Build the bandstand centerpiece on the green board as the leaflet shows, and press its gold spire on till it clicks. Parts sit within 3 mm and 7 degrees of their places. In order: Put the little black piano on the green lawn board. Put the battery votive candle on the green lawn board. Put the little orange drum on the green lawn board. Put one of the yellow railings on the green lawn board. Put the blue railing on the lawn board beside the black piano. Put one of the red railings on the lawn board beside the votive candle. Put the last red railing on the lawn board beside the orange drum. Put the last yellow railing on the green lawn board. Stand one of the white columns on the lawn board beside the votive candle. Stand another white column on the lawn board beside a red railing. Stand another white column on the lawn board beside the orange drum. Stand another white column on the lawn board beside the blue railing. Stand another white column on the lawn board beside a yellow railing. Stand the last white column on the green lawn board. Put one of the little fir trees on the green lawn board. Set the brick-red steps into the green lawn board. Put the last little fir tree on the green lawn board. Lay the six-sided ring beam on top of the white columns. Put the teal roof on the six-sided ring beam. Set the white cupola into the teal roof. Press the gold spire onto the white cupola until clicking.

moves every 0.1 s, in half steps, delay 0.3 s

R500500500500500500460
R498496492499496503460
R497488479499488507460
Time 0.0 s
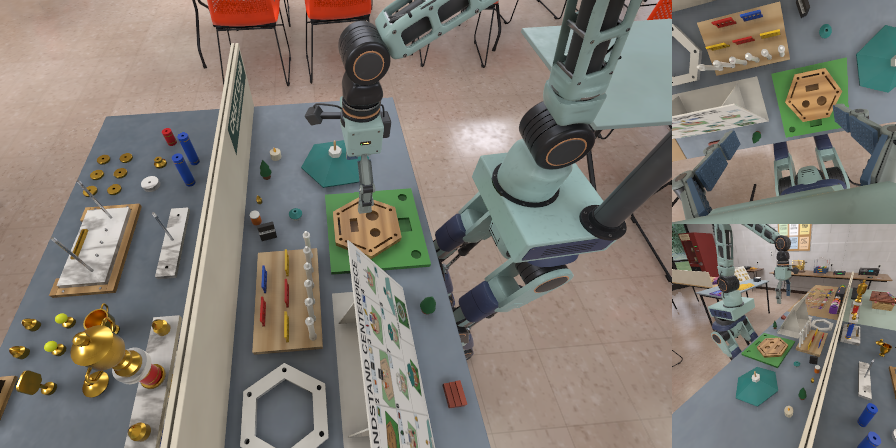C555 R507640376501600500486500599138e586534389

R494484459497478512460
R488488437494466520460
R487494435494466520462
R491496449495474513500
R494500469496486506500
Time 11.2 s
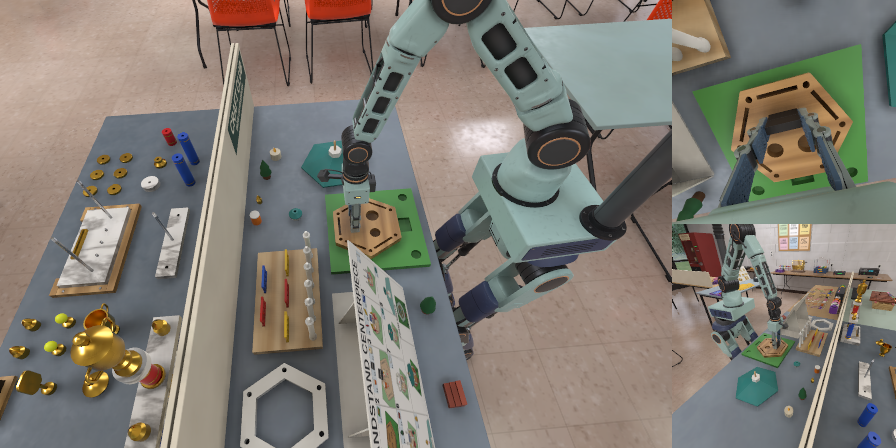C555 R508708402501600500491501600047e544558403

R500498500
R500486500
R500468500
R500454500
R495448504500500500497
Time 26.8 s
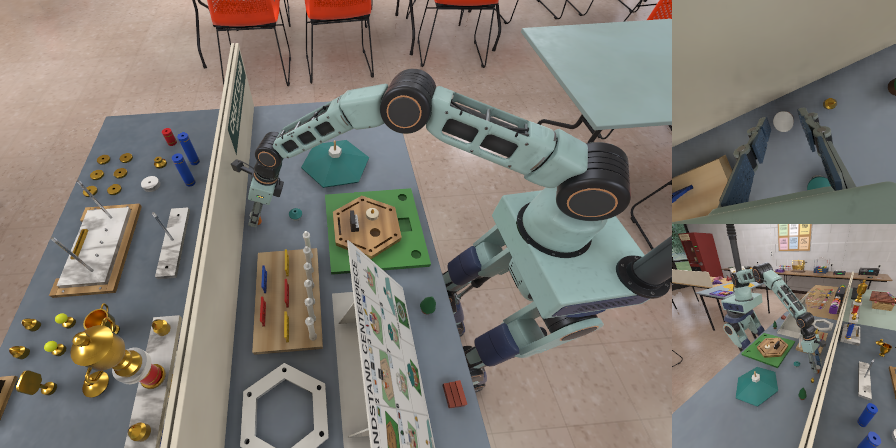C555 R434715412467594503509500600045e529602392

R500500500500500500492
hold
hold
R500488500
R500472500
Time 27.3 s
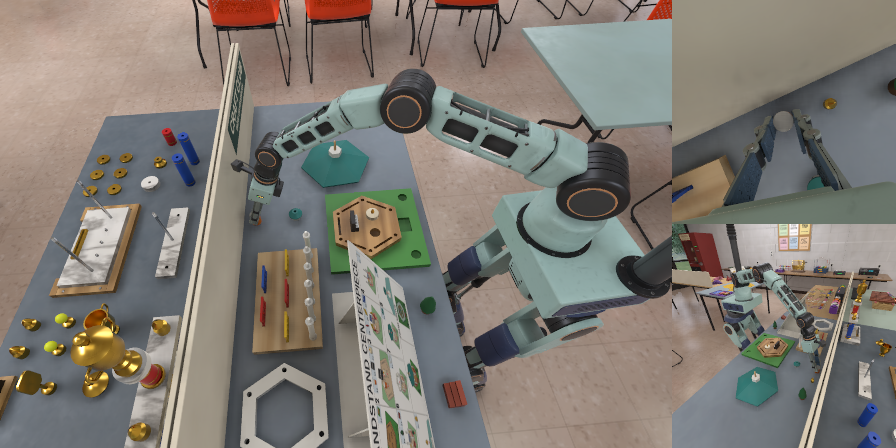C555 R434715412467594503509500600029e529602392

R506444499500494500500
R519420498500486500500
R546406494500478500500
R574406489499474498500
R600426481499470498500e582398536
R614450479499466498500e589412542
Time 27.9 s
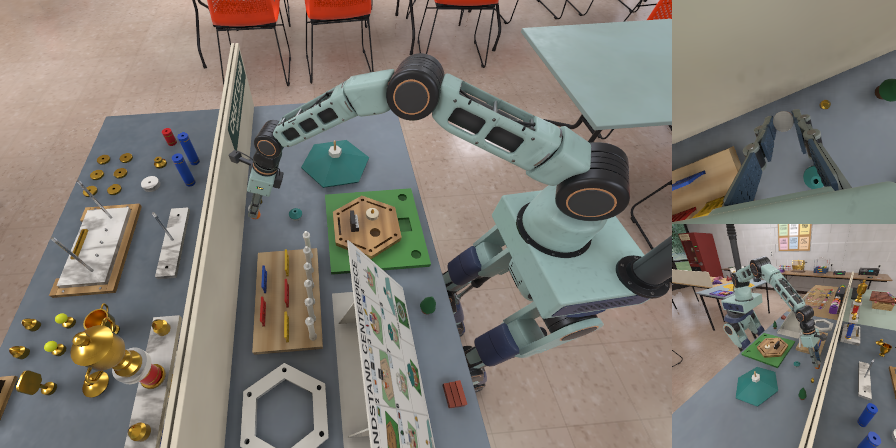C555 R436704412466594502504500600029e533592393

R625470478499462498500e589426542
R628484476498462496500e588442540
R631496477496462497500e587456538
R631500477496462497500e586464536
R629504478499462498500
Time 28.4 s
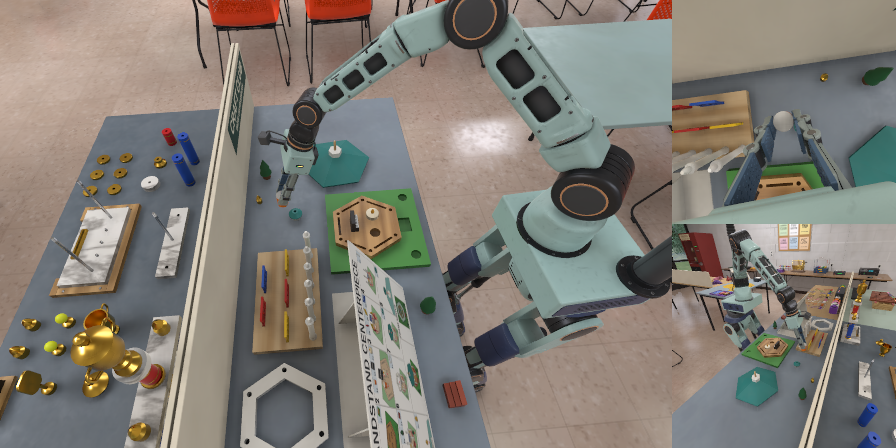C555 R462686407467594492475499597029e555566401

R629510478499462498500
R630522475498464496500
R623534479499468498500
R606556480497470499500
R583570484497476499500
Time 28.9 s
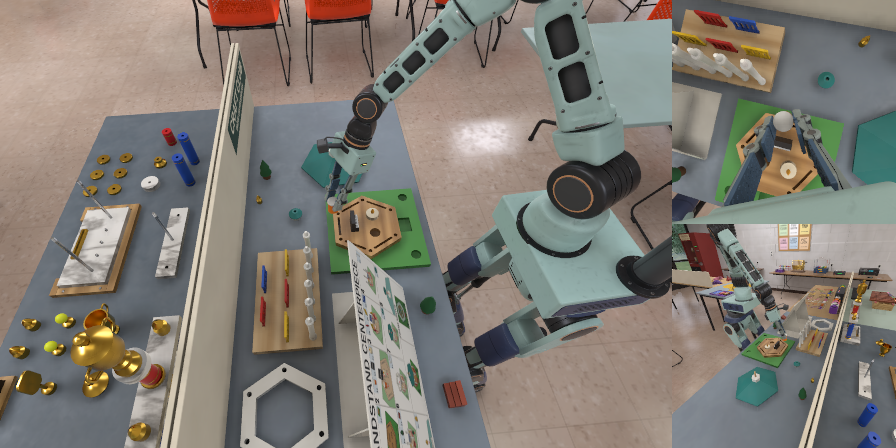C555 R498685401472594481443500583029e578555409

R551568491499484498500
R521550497501490497500
R506526499
R501508502
hold
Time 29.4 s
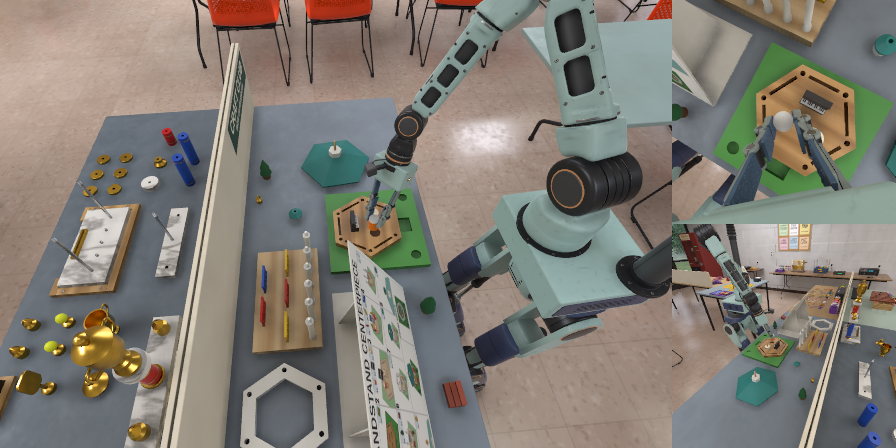C555 R522698396477594474426501567029e586560419

R500500500
hold
R500504500501500502500
R500510500
R500512500
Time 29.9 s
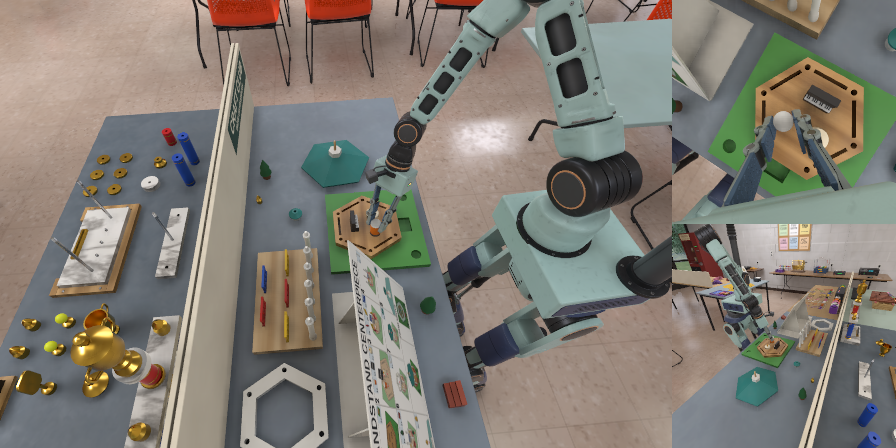C555 R524703396479594473424501565029e584562420

R500508500
R500506500
R500508500
hold
hold
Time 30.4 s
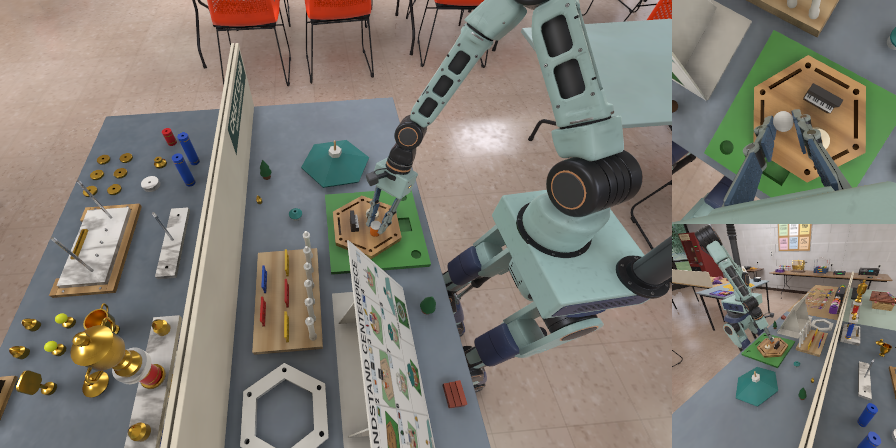C555 R524705396478594474424500565029e583563421

hold
R500508500
R500514500
R500514500
R500510500500500500510
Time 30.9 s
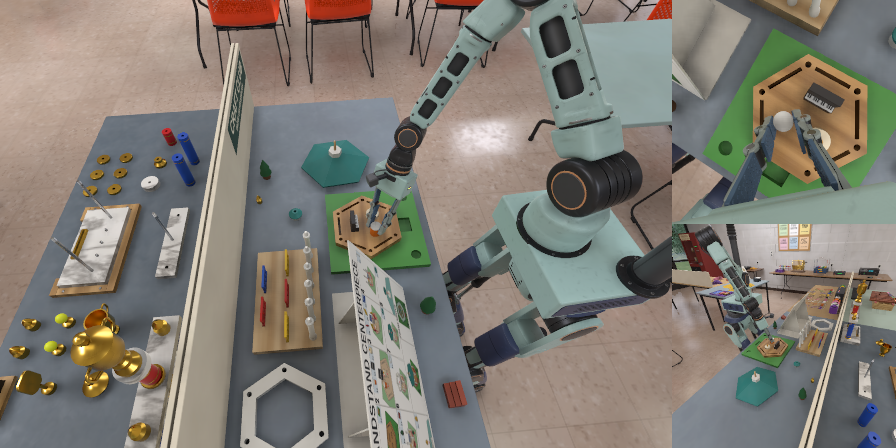C555 R524706396478594474424500565029e582564422

hold
hold
hold
R500496500
R500476500
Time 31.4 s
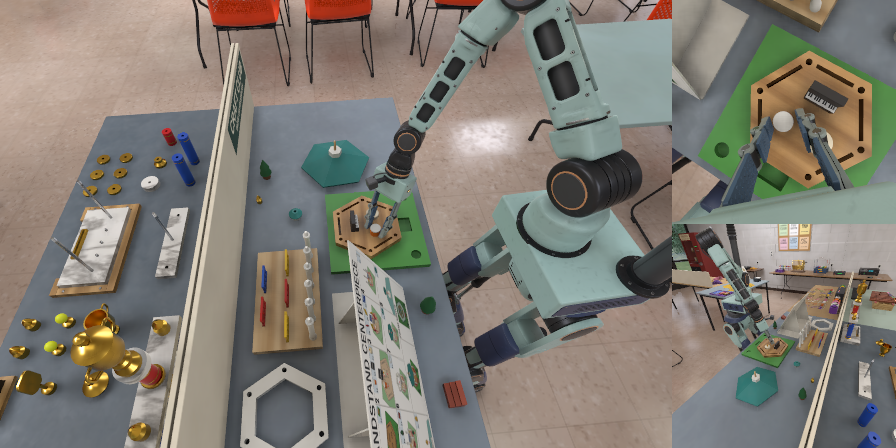C555 R524709396478594474424500565039e581566423

R500452500500498500483
R493426499502494499500
R481406498503488496500
R455402495506482495500
R429410492508478494500
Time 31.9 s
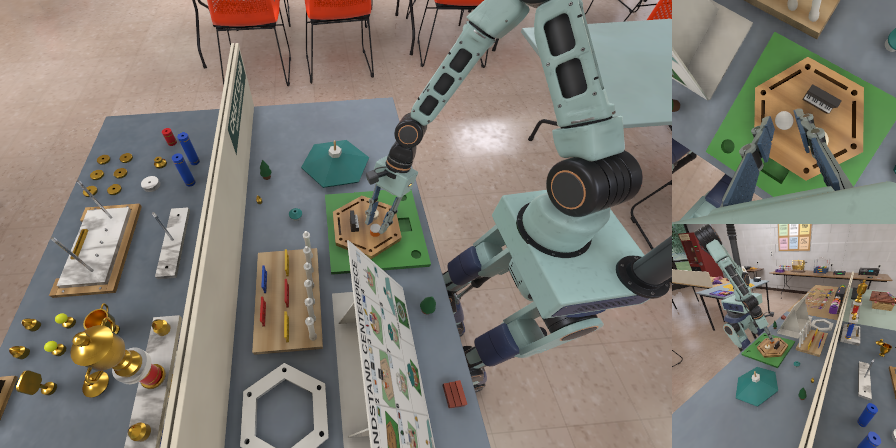C555 R524702396478594474423500564031e584562421

R401430488508474494500
R382452486510472493500
R375478485511470495500
R372496484511470495500
R372506484513470496500
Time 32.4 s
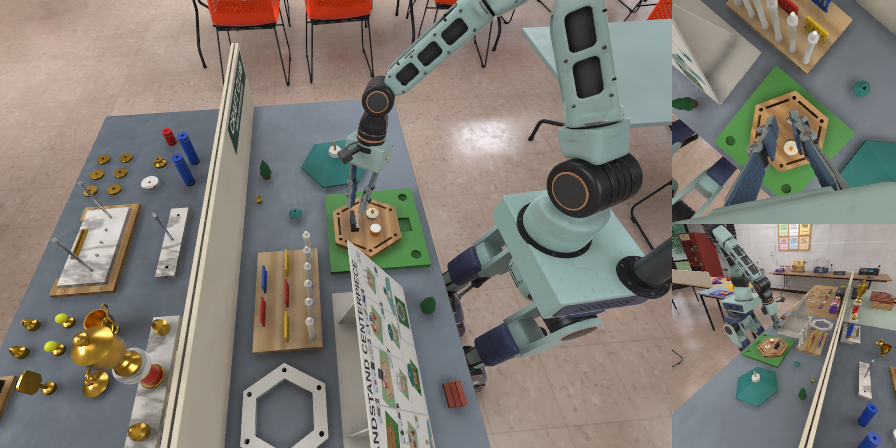C555 R506679394488597477412500548022e583553410

R373510481514470498500
R375512476513470500500
R383516465513472500500
R422528440513474500500
R466540419512474503500e456528450
